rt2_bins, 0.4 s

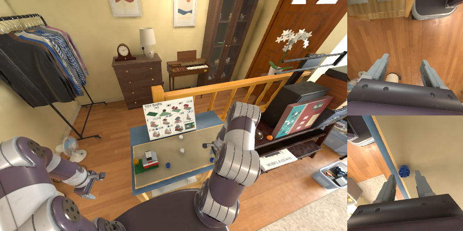R 304 -401 69, 1 1 -100, 99 -16 1, 46. L 322 327 101, -1 0 -100, -96 27 1, 76. Base. Camera 20 -26 821, 69 -21 -69, -29 -96 0

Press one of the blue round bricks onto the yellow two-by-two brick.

0 127 127 126 128 128 128 129 128 128 128 128 128 128 48 128 128 128
